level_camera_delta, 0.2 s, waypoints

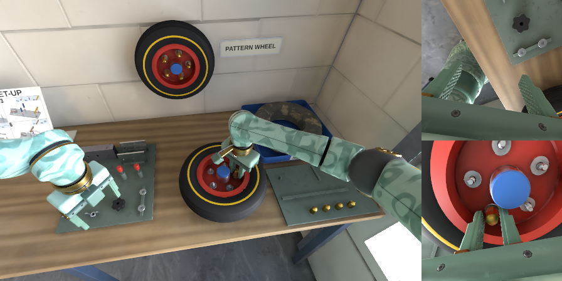R 87 575 392, 1 100 0, -73 0 68, 24. L -276 489 225, 0 100 0, 51 0 86, 87. Base. Head -9 47. Camera 676, 0 73 68, 100 0 0

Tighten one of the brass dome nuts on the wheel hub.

R500500501499442500500 B500500500 E499500
